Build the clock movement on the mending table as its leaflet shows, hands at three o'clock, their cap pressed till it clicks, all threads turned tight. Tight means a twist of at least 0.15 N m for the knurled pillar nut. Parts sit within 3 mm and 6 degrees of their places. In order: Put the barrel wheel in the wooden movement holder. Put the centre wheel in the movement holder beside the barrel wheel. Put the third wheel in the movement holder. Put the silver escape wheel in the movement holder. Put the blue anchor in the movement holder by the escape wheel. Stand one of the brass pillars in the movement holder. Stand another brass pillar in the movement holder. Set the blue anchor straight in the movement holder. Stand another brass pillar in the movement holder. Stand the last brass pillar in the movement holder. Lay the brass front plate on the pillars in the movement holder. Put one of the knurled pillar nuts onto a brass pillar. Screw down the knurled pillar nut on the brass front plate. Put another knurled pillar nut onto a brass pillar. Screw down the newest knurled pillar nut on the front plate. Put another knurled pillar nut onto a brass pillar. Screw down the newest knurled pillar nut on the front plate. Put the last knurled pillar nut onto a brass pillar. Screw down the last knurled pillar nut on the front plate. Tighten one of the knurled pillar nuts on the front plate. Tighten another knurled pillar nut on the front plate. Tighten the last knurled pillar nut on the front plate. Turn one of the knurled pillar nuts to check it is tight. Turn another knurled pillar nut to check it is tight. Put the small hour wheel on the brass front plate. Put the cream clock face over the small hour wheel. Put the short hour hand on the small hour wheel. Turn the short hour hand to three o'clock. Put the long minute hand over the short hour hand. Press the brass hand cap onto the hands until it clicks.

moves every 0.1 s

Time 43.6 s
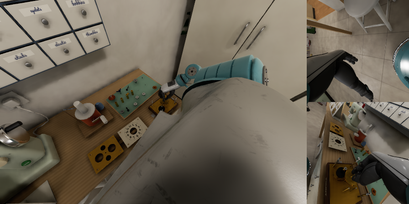C557 R518626339491599495400491498000t514537624i524552626m506553625e588589289 L451687172558577473581449529096t515512623i521394624m504394625e462596134

R500523501
R500518501t503510497i498493497m500497498
R500511501t503511497m500496498
Rt503513496i498492497
Rm500496498
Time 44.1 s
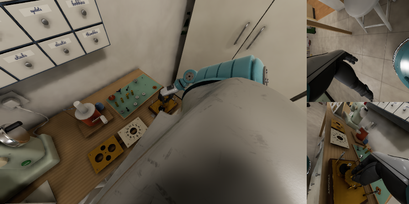C556 R517634339491599496400491498000t513537624i524551626m506552624e587590287 L451687172558577473581449529096t515512623i521394624m504394625e462596134

hold
R500500500
hold
hold
hold
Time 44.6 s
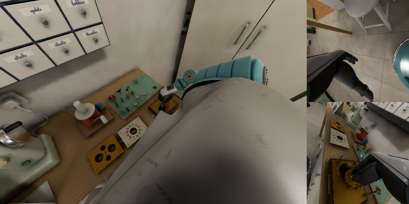C557 R517634339491600496400491499000t513537624i525551626m506552624e587590287 L451687172558577473581449529096t515512623i521394624m504394625e462596134

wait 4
Ri498496498
Rt503511496i498495497m500498498
Rt503503498i500502499m500503499
Rt502496500i500509500m500509501
Rt502494501i499509499m500510501
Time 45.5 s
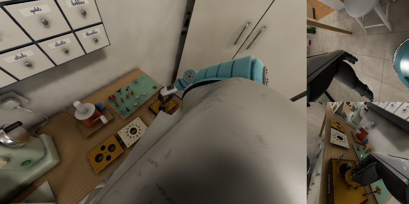C557 R517634339491600496400491498001t514537623i525553626m506554624e587590287 L451687172558577473581449529096t515512623i521394624m504394625e462596134

Rt501493501i500510499m501509501
Ri499506500m500504501
Rt500498500m500501500
Ri499500500
R500491500t500501500
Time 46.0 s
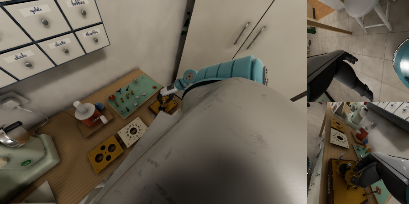C557 R517634339491599496400491498018t515530624i524564625m506563625e587590287 L451687172558577473581449529096t515512623i521394624m504394625e462596134

R500477500
R501463501
R500452501
R496447501
R489447501500500499500
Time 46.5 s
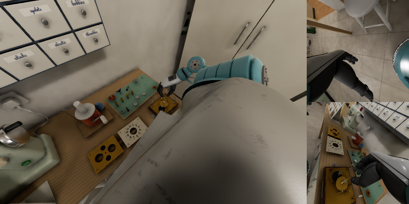C557 R517613339491600496400491498017t515531624i524563625m506563625e590585293 L451687172558577473581449529096t515512623i521394624m504394625e462596134

R477457503
R463471505500501499500
R452488507500501499500
R447502508501501499500
R447512508501502499500e472497541
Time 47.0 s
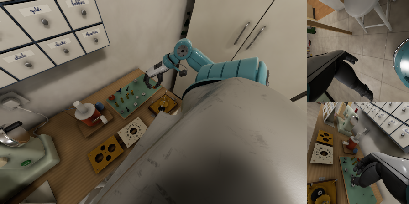C557 R497601342494600497400494500017t515531624i524563625m506563625e584580317 L451687172558577473581449529096t515512623i521394624m504394625e462596134

R447516508e468498537
R447517508501501500500e463500534
R447517509501502499500e457504529
R446517508501502499500e451512520
R446517508
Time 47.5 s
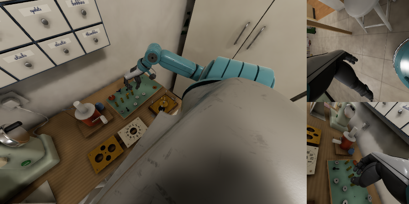C557 R473609345497600498400497503017t515531624i524563625m506563625e562581333 L451687172558577473581449529096t515512623i521394624m504394625e462596134

R446518507501501500500
R446518507501501499500
R445518507501501499500
R445517507501501499500
R450520505501501500500
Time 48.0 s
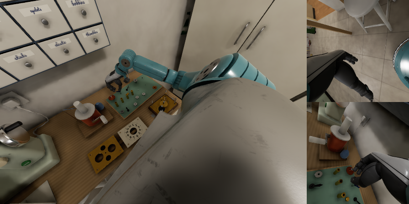C557 R442618350499600499400500505017t515531624i524563625m506563625e533588335 L451687172558577473581449529096t515512623i521394624m504394625e462596134

R457524504501501500500
R470525503
R484523501
R495517499
R499508498
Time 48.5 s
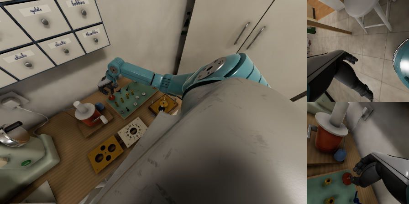C557 R429629352500600500400500506017t515531624i524563625m506563625e521590331 L451687172558577473581449529096t515512623i521394624m504394625e462596134

hold
hold
hold
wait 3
R500505501t500498500i500502500m500502500
R500509502
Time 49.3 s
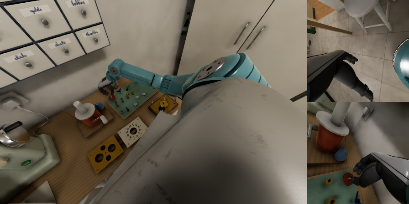C557 R429630352499600500400499506017t515531624i523563625m506563625e521590331 L451687172558577473581449529096t515512623i521394624m504394625e462596134

R500512501500500499500
R500513501
R500513501
R500511500
R500507500
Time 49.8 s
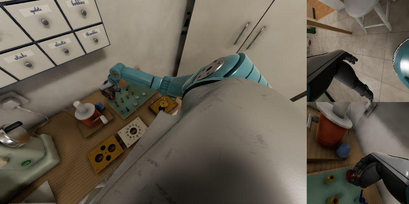C557 R429636352500600500400500506020t515529624i524565625m506565625e520591330 L451687172558577473581449529096t515512623i521394624m504394625e462596134

hold
hold
hold
Rt500505500i500496500m500495500
hold
Rt500505500i500496500
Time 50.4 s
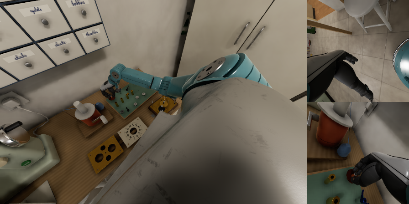C557 R429637352500600500400500506014t515532624i524562625m506562625e520591329 L451687172558577473581449529096t515512623i521394624m504394625e462596134

Rt500505500i500495500m500495500
Rt500504500m500495500
Rt500505500i500495500m500495500
Rt501500500i500499500m500495500
Rt500499500m500495500
